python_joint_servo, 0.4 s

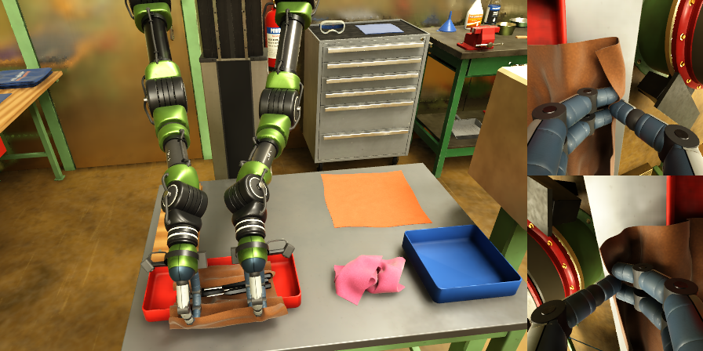R joints -16 50 27 -44 -15 -130, 859 -23 908, 45 6 -89, -89 -5 -45, 0, tips 0 -3 141, 12 6 145, -12 6 145. L joints -13 39 47 -43 -27 -134, 839 112 907, 45 7 -89, 89 10 45, 0, tips 0 3 142, 12 -6 145, -12 -7 145. Torso joints 658. Base. Camera 1353 162 1560, -84 -4 -54, -3 100 -4
right.servo_j([-0.286, 0.875, 0.480, -0.771, -0.267, -2.271])
right.gripper.move(0.000)
right.move_thumb(0.000, -0.003, 0.141)
right.move_index(0.012, 0.006, 0.145)
right.move_middle(-0.012, 0.006, 0.145)
left.servo_j([-0.218, 0.687, 0.827, -0.743, -0.479, -2.332])
left.gripper.move(0.000)
left.move_thumb(0.000, 0.003, 0.142)
left.move_index(0.012, -0.006, 0.145)
left.move_middle(-0.012, -0.007, 0.145)
torso.move(0.658)
base.move(0.000, 0.000, 0.000)

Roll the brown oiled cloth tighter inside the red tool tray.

right.servo_j([-0.286, 0.836, 0.588, -0.624, -0.321, -2.425])
right.gripper.move(0.019)
right.move_thumb(0.000, -0.018, 0.146)
right.move_index(0.012, 0.018, 0.146)
right.move_middle(-0.012, 0.017, 0.146)
left.servo_j([-0.220, 0.673, 0.883, -0.701, -0.509, -2.379])
left.gripper.move(0.019)
left.move_thumb(0.000, 0.019, 0.146)
left.move_index(0.012, -0.017, 0.147)
left.move_middle(-0.012, -0.017, 0.147)
